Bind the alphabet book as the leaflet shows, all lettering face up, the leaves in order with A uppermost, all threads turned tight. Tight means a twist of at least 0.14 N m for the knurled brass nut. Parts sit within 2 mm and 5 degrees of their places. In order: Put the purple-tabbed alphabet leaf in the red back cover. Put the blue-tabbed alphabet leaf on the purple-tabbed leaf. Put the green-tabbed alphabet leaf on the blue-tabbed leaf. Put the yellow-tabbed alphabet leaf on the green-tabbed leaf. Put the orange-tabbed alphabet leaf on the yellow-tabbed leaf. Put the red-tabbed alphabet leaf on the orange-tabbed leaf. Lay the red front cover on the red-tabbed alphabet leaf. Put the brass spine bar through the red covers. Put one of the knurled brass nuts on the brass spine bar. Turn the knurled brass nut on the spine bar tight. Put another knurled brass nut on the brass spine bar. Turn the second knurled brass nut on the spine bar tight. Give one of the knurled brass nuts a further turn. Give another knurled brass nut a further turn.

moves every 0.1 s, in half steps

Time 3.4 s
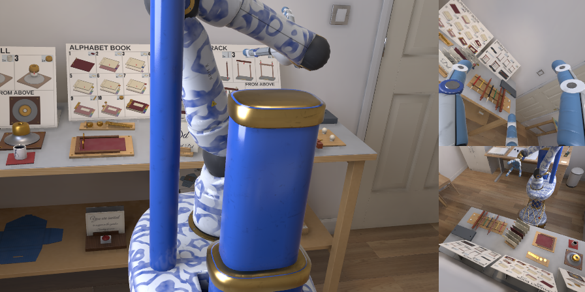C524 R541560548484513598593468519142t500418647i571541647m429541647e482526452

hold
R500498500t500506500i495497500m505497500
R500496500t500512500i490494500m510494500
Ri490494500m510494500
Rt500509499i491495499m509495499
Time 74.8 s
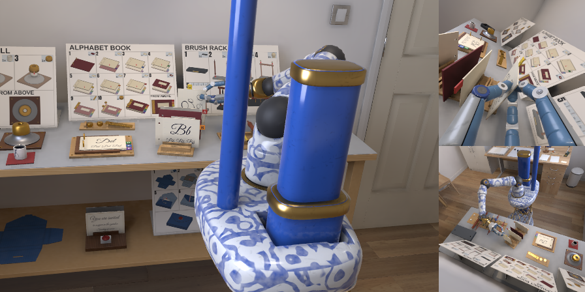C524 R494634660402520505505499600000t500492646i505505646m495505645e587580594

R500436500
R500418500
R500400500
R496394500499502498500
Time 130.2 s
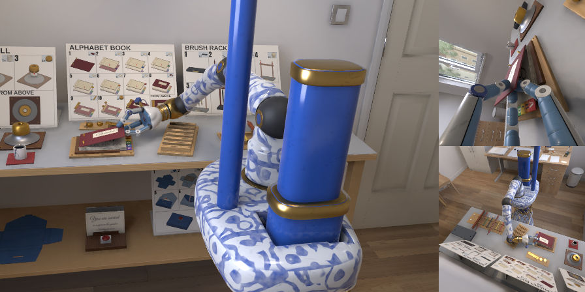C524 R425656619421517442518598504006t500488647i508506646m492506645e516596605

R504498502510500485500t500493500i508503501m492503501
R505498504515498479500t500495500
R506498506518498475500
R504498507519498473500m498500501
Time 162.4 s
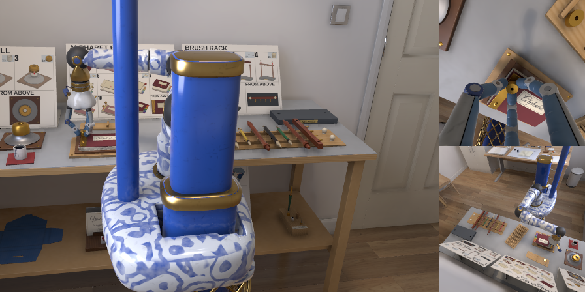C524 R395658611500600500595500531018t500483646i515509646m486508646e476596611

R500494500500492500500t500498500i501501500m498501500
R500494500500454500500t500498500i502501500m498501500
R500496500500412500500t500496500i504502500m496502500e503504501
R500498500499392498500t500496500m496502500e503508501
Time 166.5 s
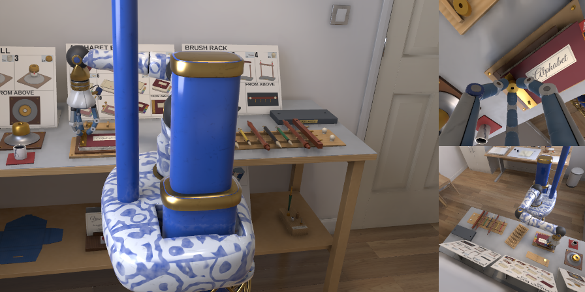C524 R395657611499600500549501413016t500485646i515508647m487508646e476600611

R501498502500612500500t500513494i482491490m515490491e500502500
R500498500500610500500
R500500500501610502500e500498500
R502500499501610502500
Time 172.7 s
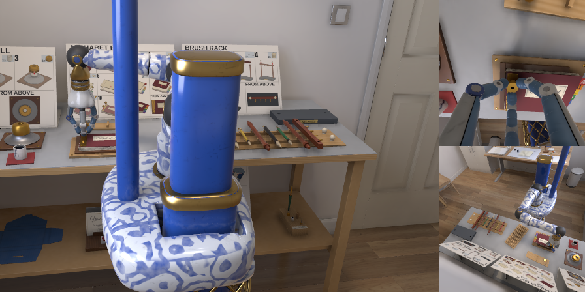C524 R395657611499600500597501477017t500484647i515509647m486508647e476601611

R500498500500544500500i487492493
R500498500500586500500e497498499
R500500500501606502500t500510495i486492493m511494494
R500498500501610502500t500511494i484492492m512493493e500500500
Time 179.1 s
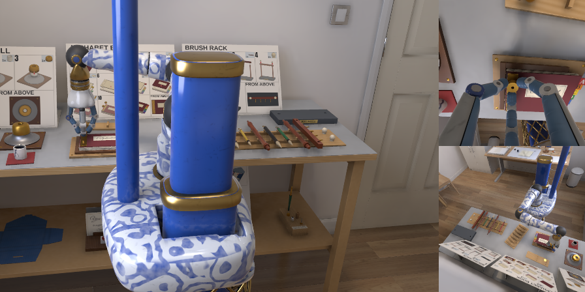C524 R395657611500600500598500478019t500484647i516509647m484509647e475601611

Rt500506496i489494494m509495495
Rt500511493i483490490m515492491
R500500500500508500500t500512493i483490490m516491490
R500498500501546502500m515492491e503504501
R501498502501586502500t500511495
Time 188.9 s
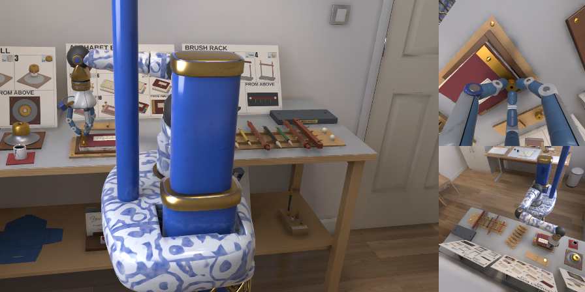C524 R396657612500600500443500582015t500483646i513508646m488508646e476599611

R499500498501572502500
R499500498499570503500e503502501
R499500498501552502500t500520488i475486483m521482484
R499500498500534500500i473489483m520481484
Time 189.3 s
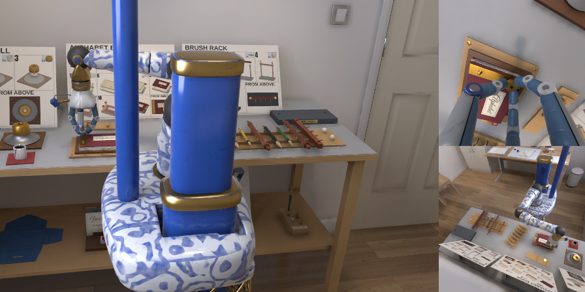C524 R396657611500600500493500600015t500483646i516503646m490510645e476599611

R499500498500526500500i472491483m517480485
R500500500500524500500
R500500500500492500500t501520489i471492483m517479485
Rt501520489m516478484
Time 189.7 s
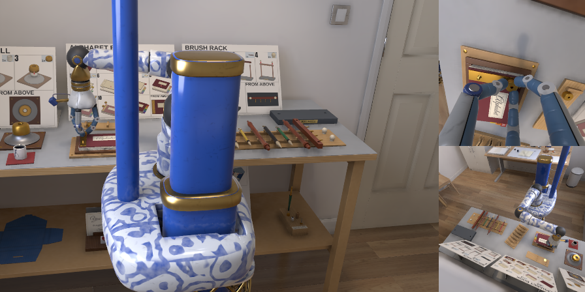C524 R396657611500600500503500600015t500484645i516504646m490509646e476598611

hold
Rt501520489i471492483
hold
R502500499500506500500
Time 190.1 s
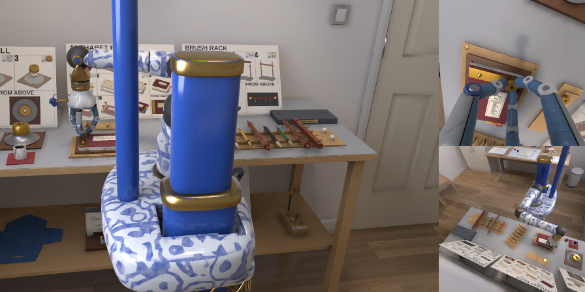C524 R395657611500600500499500600015t500484645i515506646m488508646e476597611

R502500499500520500500e503506501
R502500499500530500500
R500500500500534500500
R502500499500530500500t501520489i471492482m519479483
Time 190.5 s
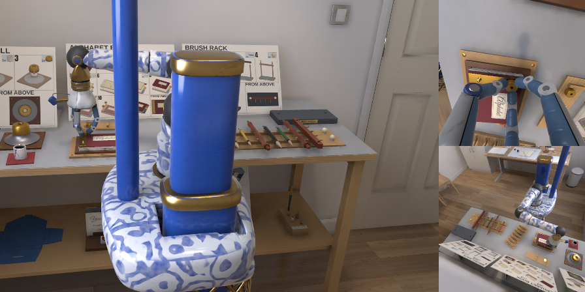C524 R395657611500600500517500598015t500484645i515506646m488508646e476598611

hold
hold
hold
R500500500500512500500t501520489i471493482e500506500
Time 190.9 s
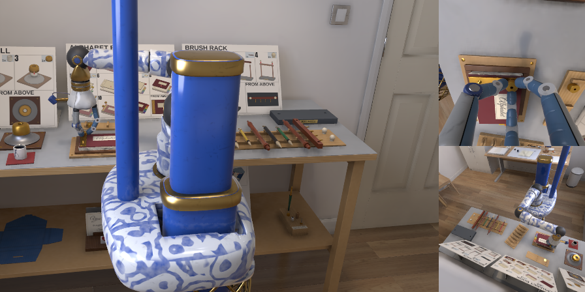C524 R396657611500600500524500597015t500484645i515506646m488507646e476597611

R502500499500522500500
R502500499500516500500
hold
R502500499500502500500
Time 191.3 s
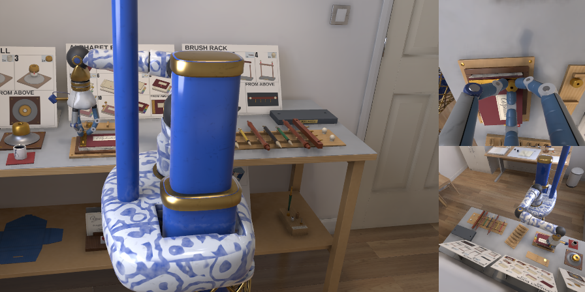C524 R396657611500600500534500594015t500484645i514507646m487506646e476598611

hold
Rt501515492i479491488m515485488
Rt500505498i492498497m505494497
Rt500499500i500501500m499500500
Rt500499500i500501500m499500500
R500500500t500498500i500501500m498500500
Rt500498500i501501500m498501500
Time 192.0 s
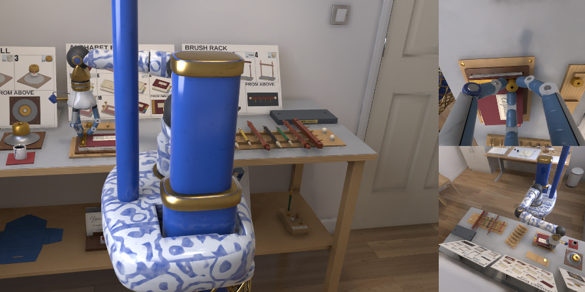C524 R396657611500600500534500594020t500481646i517508647m485508646e476598611

Rt500496499i502502499m496502499
Rt500497500i502503499m497502500
Rt500499500i502502499m498501500
Rt500500501i502502501m497502501
Rt500499501i502502501
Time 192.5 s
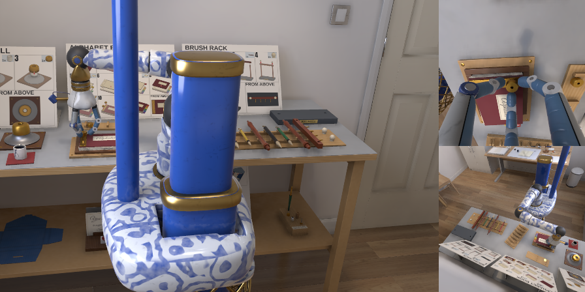C524 R396657611500600500534500594027t500479646i520510646m482510646e476598611

hold
Rm499502500
Rt500499500m499501500
hold
R500498500t500498500i501501500m498501500
R500490500t500498500
R501480502500498500500
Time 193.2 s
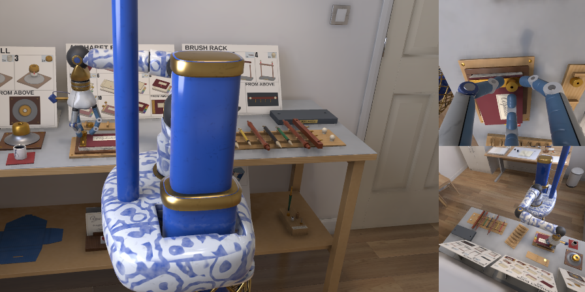C524 R396657611500600500534500594032t500476646i521512647m479512647e476597611

R500470504500492500500
R500466507500482500500e495488499
R498464513499464498500e495490499
R496464521499448498500e492488498
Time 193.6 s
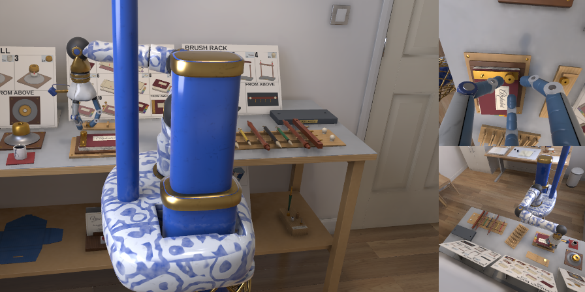C524 R395650613500600500520500598034t500475646i521512647m478512647e476594611

R495476538499436498500e492494498
R493488558500428500500e487498498
R492494568500422500500e483504499
R492496568502416499500e476504498
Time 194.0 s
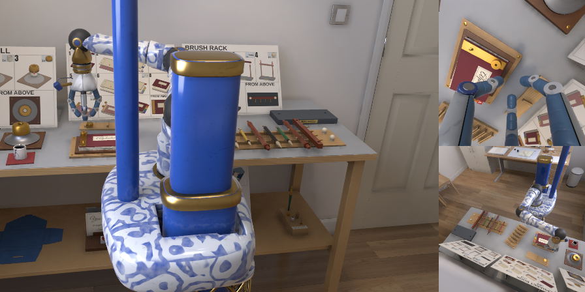C524 R394646622500600500476500597034t500475646i521512647m478512647e473594610

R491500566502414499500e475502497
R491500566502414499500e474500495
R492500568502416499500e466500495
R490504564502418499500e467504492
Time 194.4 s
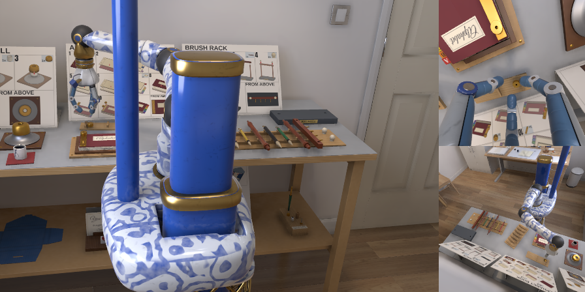C524 R393646638500600499418501558034t500475646i521512647m478512647e467594609

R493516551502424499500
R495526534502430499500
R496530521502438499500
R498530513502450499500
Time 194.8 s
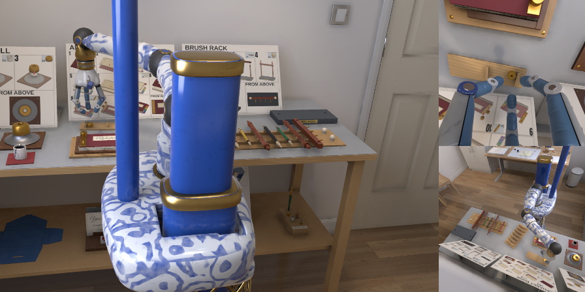C524 R391651646500600499400501510034t500475646i521512647m478512647e462596608

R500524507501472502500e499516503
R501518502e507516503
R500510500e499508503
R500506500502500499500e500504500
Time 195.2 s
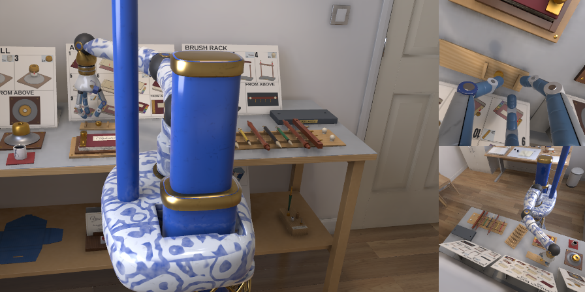C524 R391655647500600500400500497034t500475646i521512647m478512647e462598608

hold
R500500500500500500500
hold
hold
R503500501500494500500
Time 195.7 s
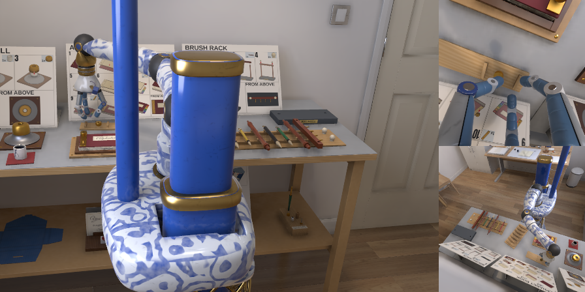C524 R391656647500600500400500497034t500475646i521512647m478512647e462599608

R504502502500488500500
R505502501500482500500
R505502501500478500500
R507504503500476500500
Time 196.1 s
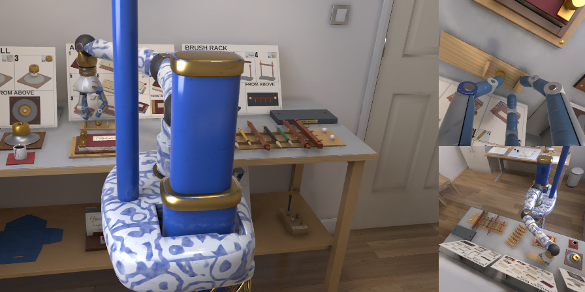C524 R392656648500600500401500485034t500475646i521512647m478512647e463599609

R507504503500476500500
R507504503499478498500
R505502501499478498500
R504502502500476500500e501508502
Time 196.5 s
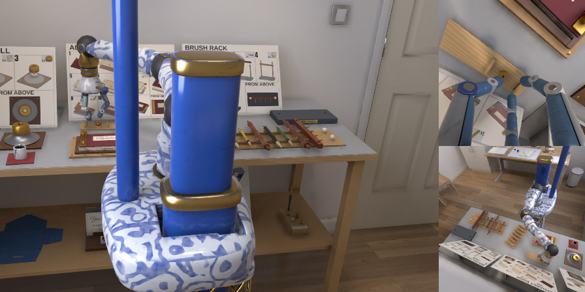C524 R394657648500600500405500470034t500475646i521512647m478512647e464599609

R507504503500476500500
R507504503500476500500
R507502503500478500500
R507504503500478500500
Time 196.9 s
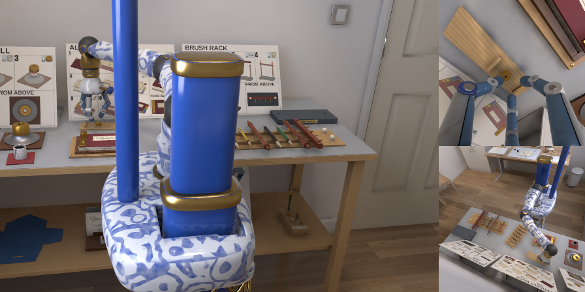C524 R395658649500600500413500452034t500475646i521512647m478512647e465600609

R507504503500476500500
R505504501500476500500
R505502501500478500500
R507502503499478498500
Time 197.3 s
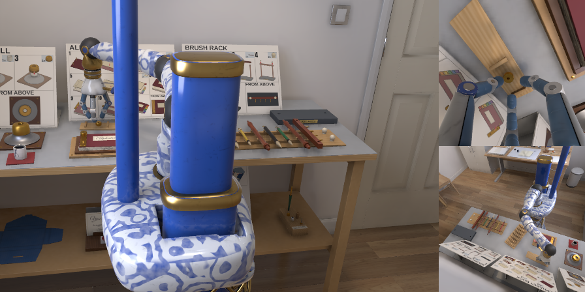C524 R396659649500600500422500437034t500475646i521512647m478512647e466600609

R507504503499476498500
R505504501500476500500e504508502
R507504503500476500500
R507504503500478500500
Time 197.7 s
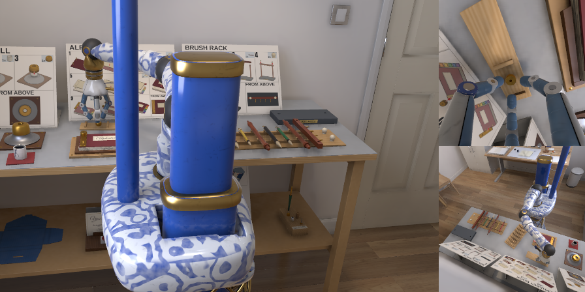C524 R397660650500600500435500424034t500475646i521512647m478512647e467601610

R505504504500478500500
R504506502500480500500
R505508501500484500500
R503516501500490500500
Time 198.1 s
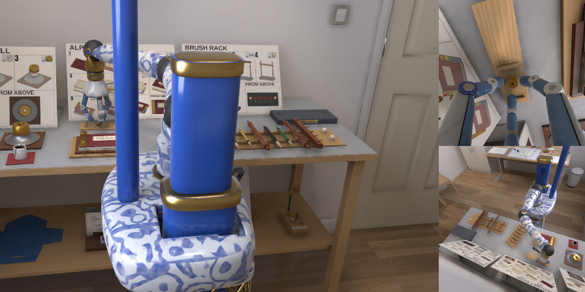C524 R398661651500600500446500416034t500475646i521512647m478512647e468601610

R503522501500494500500
R500516500
hold
hold
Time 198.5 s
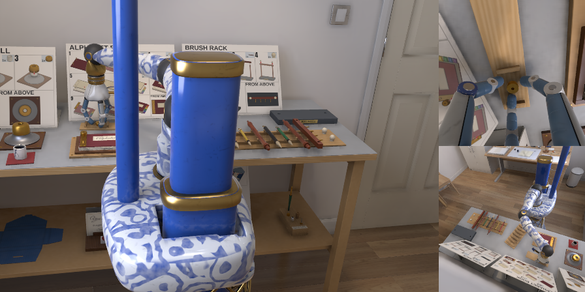C524 R399664651500600500449500414034t500475646i521512647m478512647e468602610

Rt500502500i497498500m503499500
Rt500505500i495497500m504498500
Rm504498500
Rt500505500i495497500m504497500
Rt500505500i495497500m504497500
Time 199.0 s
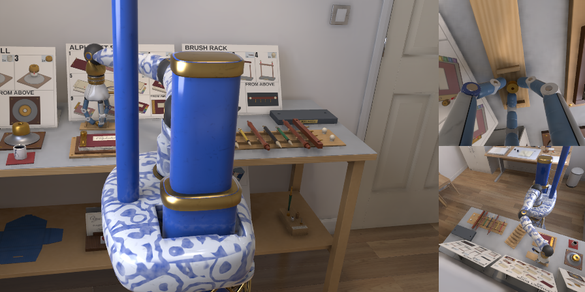C524 R398664651500600500449500414024t500480646i517510647m482510647e468602610

Ri495497500m504497500
Rt500505500i495497499m505497500
Rt500501500i497499499m502499499
Rt500505498i492495496m508496496
Rt500510495i486492492m514493492
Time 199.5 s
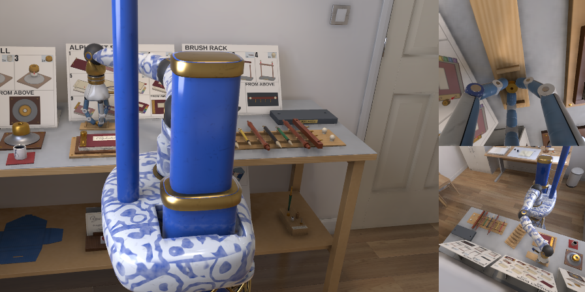C524 R398664651500600500449500414019t500483647i514508648m484509647e468602610

Rt500513493i482490489m518491490
Rm517491490
hold
hold
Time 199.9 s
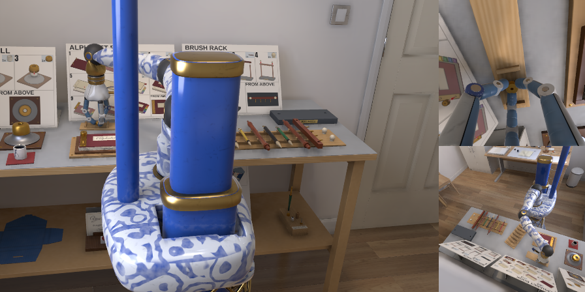C524 R399664651500600500448500414016t500485646i514507647m485508646e468602610

R500484500
R500468500500494500500m516490491e502492499
R502448499500474500500
R500438496499454498500
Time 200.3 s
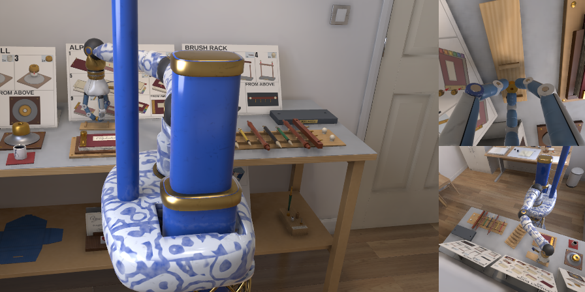C524 R398659651500600500452500412016t500485646i513507647m485508646e468600610

R500436477499436498500
R500442453499426498500e523478500
R503458431500418500500e531488505
R503474416497412499500e531496505
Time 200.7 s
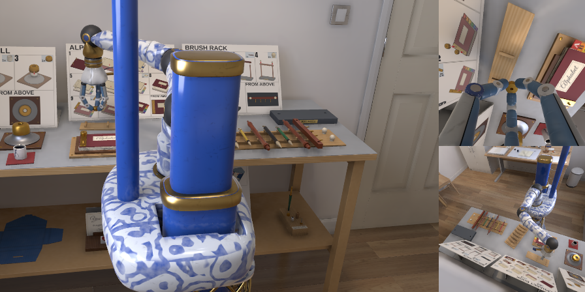C524 R398647644500600500499500400016t500485646i513507647m485508646e472594610

R502488406497406499500e532484502
R502498403499404498500e526478501
R503500400498406497500e519488500
R501500401496408498500e510500501
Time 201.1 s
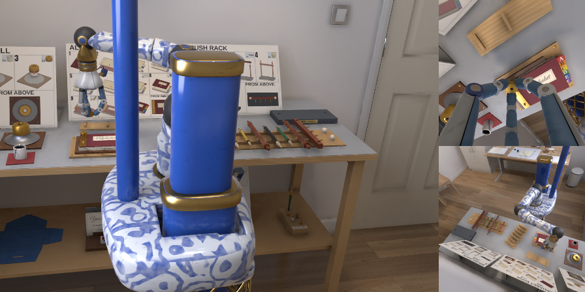C524 R399644621500600501569501428016t500485646i513507647m485508646e478591610

R501502404497414499500e503504501
R503504407497420499500e503506501
R502508417497430499500e498510501
R501512432497444499500e491512501
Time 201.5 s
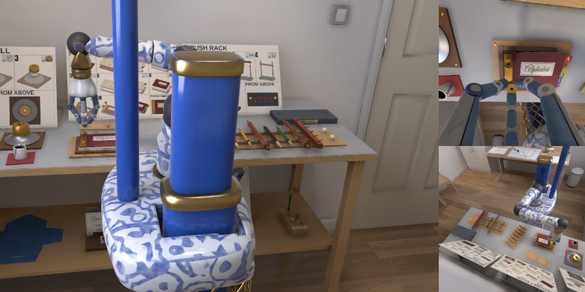C524 R399645602500600501598501479016t500485646i513507647m485508646e478592611

R500518458497466499500
R501522483497486499500
R501516497497496499500
R500508500
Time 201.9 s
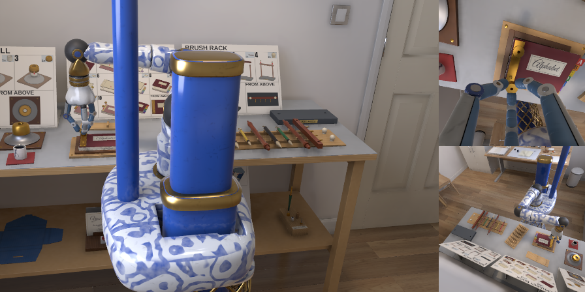C524 R399649597500600500600500495016t500485646i513507647m485508646e478594611

hold
hold
R500500500
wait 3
Re501516502
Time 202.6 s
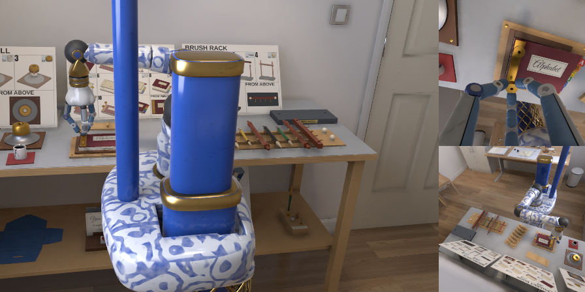C524 R399649597500600500600500495016t500485646i513507647m485508646e478595611

Re492544502
Re489556502
R499500498e487554498
Re490536499
